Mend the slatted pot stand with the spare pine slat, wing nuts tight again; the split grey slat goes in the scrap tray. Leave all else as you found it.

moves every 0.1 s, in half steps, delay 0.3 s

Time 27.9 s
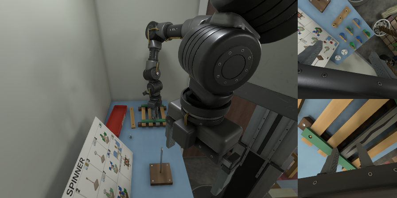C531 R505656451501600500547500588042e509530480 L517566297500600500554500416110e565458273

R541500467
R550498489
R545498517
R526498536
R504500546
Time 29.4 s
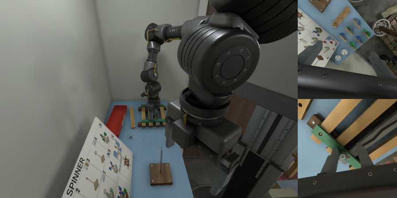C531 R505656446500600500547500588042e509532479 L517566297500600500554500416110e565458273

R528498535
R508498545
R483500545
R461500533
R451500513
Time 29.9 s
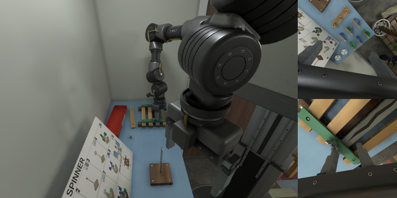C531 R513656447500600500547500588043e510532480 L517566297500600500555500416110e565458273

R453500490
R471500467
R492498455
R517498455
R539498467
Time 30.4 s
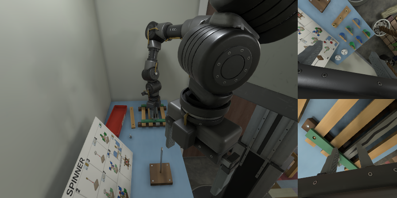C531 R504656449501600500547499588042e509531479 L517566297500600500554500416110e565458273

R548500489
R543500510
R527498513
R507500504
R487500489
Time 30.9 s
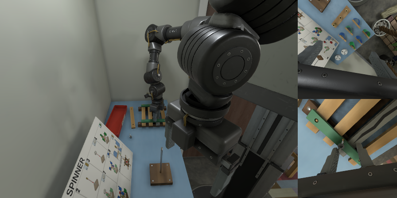C531 R511655443500600500547500588042e509533479 L517566297500600500555500416110e565458273

R473500478500500500496
R466504482e487510489
R466506495500500500491
R477504501
R493502502500500500470
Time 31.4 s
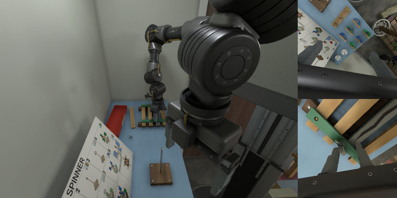C531 R509656442500600500547500588038e508534478 L517567297500600500555500416110e565458273

hold
hold
hold
hold
R501496498
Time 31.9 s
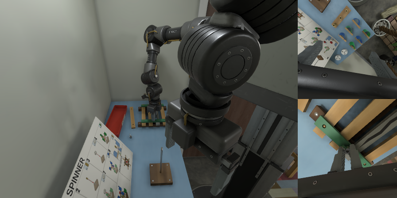C531 R506656442500600500547500588013e507534478 L517566297500600500554500416110e565458273

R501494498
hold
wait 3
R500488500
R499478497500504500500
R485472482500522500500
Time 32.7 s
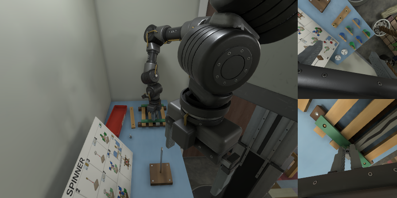C531 R506656442500600500547500588013e508534478 L517566297500600500554500416110e565458273

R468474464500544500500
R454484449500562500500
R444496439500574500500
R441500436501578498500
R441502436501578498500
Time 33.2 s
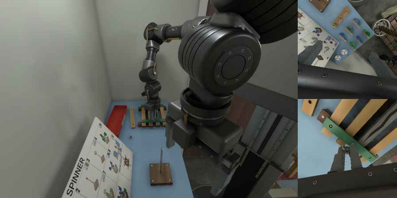C531 R502651438500600500561500579014e507532478 L517566297500600500555500416110e565458273

R444514439502576501500
R453532446502566501500
R473562468502540501500
R491586489499516502500
R500576500
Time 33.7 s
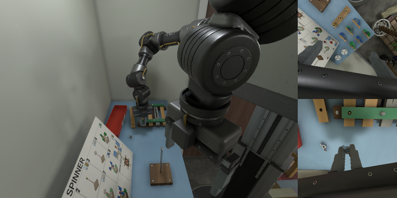C531 R486652420500600500599500515013e499547466 L517566297500600500554500416110e565458273

R501548504499500502517
R503522503
hold
hold
R500500500
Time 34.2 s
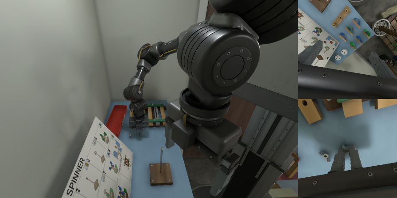C531 R483668417500600500600500502017e499557461 L517566297500600500554500416110e565458273

hold
hold
hold
hold
R501476498
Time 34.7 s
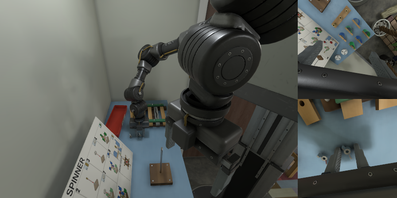C531 R483669417500600500600500502030e499557461 L517566297500600500555500416110e565458273

R500448500500500500503
R501422503500504500500
R506410506501510498500
R519432519501536498500
R531466534500562500507
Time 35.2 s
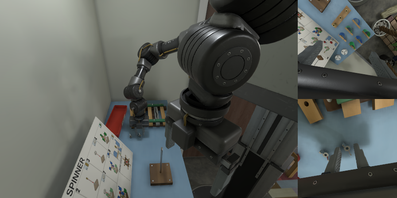C531 R483664417500600500600500502030e499554462 L517566297500600500555500416110e565458273

R539488541500574500500
R539496541500576500500
R539500541500578500500
R537500542500576500500
R539500542500576500500
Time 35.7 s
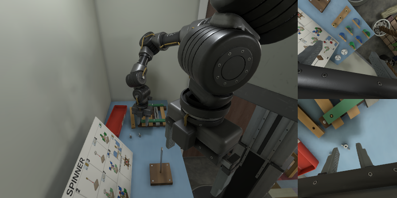C531 R490649425500600500590500457040e503540472 L517566297500600500554500416110e565458273

R539498541500576500500
R539498541498578499500
R537504540500576500500
R528522530500556500500
R517538518500534500500
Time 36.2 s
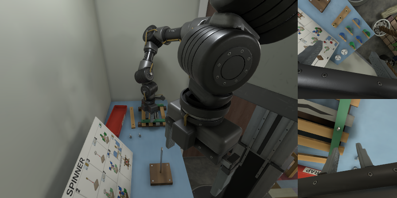C531 R499649435500600501546501411040e507534477 L517566297500600500555500416110e565458273

R509546509500518500500
R504542501500506500460
R500526500
hold
hold
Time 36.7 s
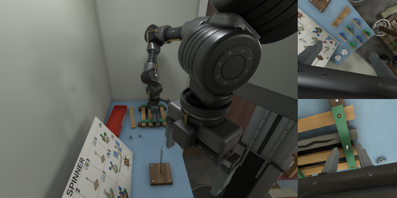C531 R506656442500600500503500400040e508535478 L517566297500600500555500416110e565458273

hold
hold
hold
hold
R500488500
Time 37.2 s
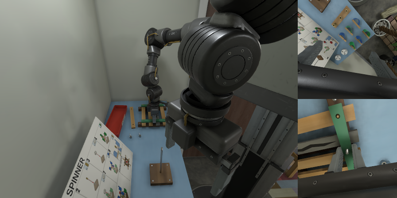C531 R506660442500600500503500400022e508538477 L517566297500600500555500416110e565458273

R500474500
R501464498
R504460495
R516460470
R530470442
R541498421
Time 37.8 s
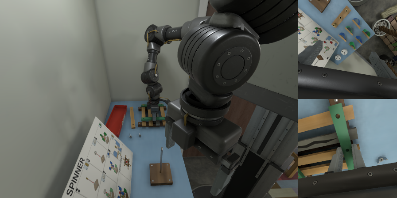C531 R506654441500600500503500400021e508534478 L517566297500600500554500416110e565458273

R542532419e484580467
R529568446500498500500e489584465
R508590482
R504578499
R501550503498500499513
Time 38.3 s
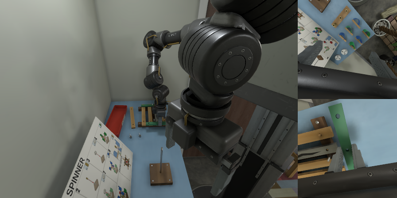C531 R514654425500600500503500400021e506541475 L517566297500600500554500416110e565458273

R500522500
hold
hold
hold
hold
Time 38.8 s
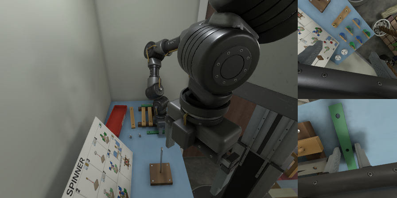C531 R515669424501600500503500400034e507554470 L517566297500600500554500416110e565458273

hold
R502474501
R501444503502500501506
R496414511
R496404526
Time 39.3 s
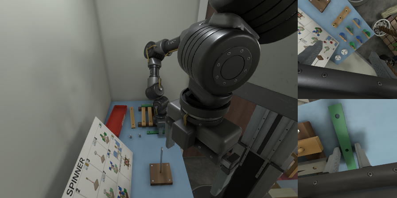C531 R515668424501600500503500400034e507554470 L517566297500600500554500416110e565458273

R489432566
R483476606
R479496626498500499500
R478500630
R477500625
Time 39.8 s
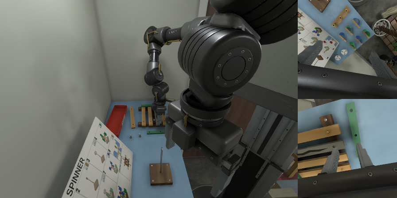C531 R513649434500600501503501400040e507536477 L517567297500600500555500416110e565458273

R478498628
R478496628
R480502622
R485522590
R492540556
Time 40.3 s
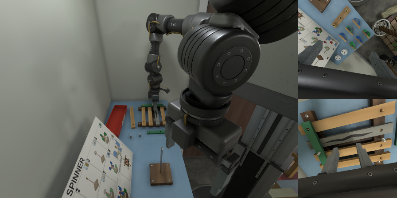C531 R507649469501600500503500400040e511519482 L517566297500600500554500416110e565458273

R496546526
R499542508502500501460
R501526498
hold
hold
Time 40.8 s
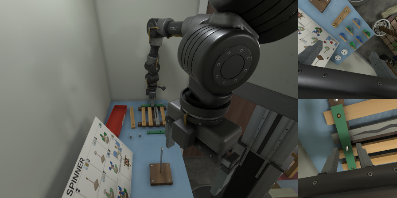C531 R504658487501600500503500400040e512526482 L517566297500600500554500416110e565458273

hold
hold
hold
hold
R500488500
R500474500
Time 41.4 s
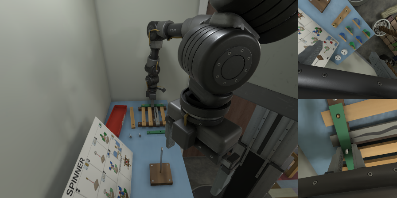C531 R504660487500600500503500400021e512527482 L517566297500600500554500416110e565458273

R500464500
R503458505
R505460529
R508472559
R509502579
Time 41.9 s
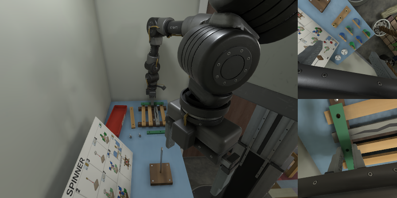C531 R504654487500600500503500400021e512523482 L517566297500600500554500416110e565458273

R511538582500502500500
R506572552
R503586518
R502574501
R501546498502500501513
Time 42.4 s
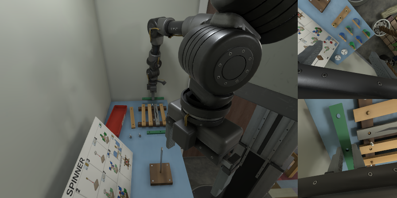C531 R506657504500600500503500400021e513528482 L517566297500600500555500416110e565458273

R501520498
hold
hold
hold
hold
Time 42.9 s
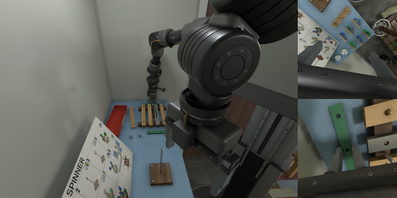C531 R506669504500600500503500400034e514540481 L517566297500600500555500416110e565458273

hold
hold
R501476498
R501448498
R501420496500496500500
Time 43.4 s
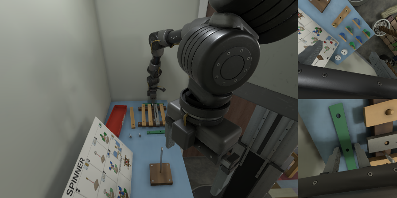C531 R506669504500600500503500400034e514540481 L517566297500600500554500416110e565458273

R502410488498488499500
R504432468498464499500
R506466443500438500500
R508490433500426500500
R508498433500422500500
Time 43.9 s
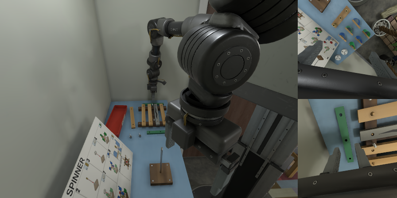C531 R506652503500600500510500401034e513524482 L517566297500600500554500416110e565458273

R508502433498422499500
R508500433498424499500
R508498433500424500500
R508500431500424500500
R508500431501424498500
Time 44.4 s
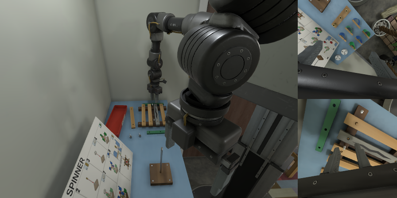C531 R508649485500600500571500430034e511517482 L517566297500600500555500416110e565458273

R507504435500426500500
R504522451500444500500
R504540468500464500500
R503546486500482500500
R501542496
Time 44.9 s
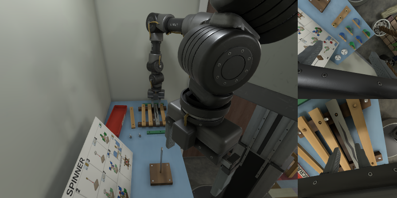C531 R510651466500600500600500495034e511520481 L517566297500600500554500416110e565458273

R500538500
R500532500500500500466
R500518500
hold
hold
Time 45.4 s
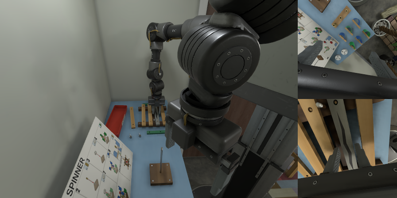C531 R511661464500600500600500503034e511530481 L517566297500600500554500416110e565458273

hold
hold
R500484500
R500468500
R500454500
R497450497
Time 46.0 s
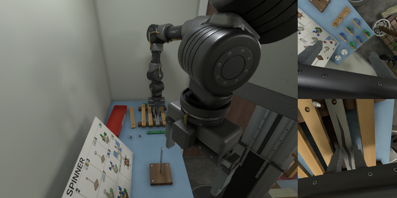C531 R511662464500600500600500503025e511532481 L517566297500600500554500416110e565458273

R470454494500502500500
R440464490
R410482487500504500500
R392498483498506499500
R384504480501506498500
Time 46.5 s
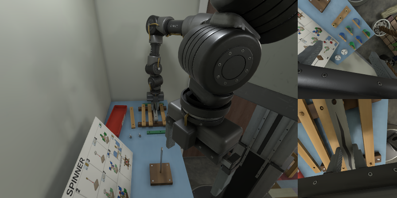C531 R506651464500600500600500502025e510521481 L517566297500600500555500416110e565458273

R382504482502504501500
R386504481500504500500
R384504480500506500500e468560464
R386504481502506501500e461562453
R378502480501504503500
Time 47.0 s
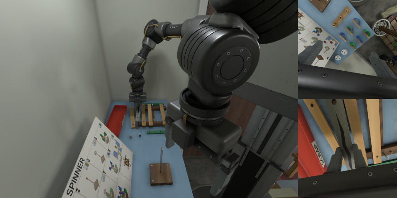C531 R477650459500600500600500498025e508528479 L517566297500600500554500416110e565458273

R387508483502504501500
R400512483502504501500
R439524488
R474534496
R495526503
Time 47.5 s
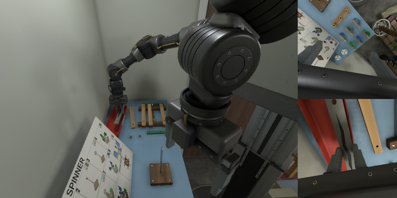C531 R444652454501600500600499493025e494549460 L517566297500600500555500416110e565458273

hold
hold
hold
R503524499
R503548497
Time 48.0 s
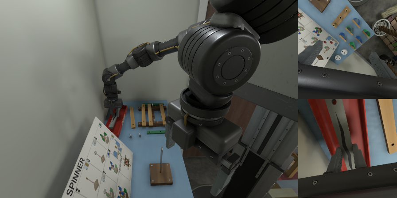C531 R441657453500600500600500493025e491554453 L517566297500600500555500416110e565458273

R501552496
R500540500500500500513
R500522500
hold
hold
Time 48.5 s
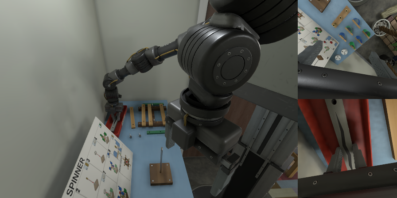C531 R441666453500600500600500493025e490559447 L517566297500600500555500416110e565458273

hold
hold
R500484500
R500468500
R502450501
R505436504500500500506
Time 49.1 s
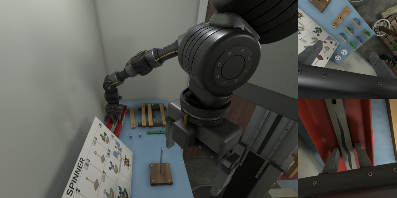C531 R441668453500600500600500493038e490562444 L517566297500600500554500416110e565458273

R526424523500496500500
R551426544500490500500
R576454563498484499500
R591488575496478499500
R590520579498476499500
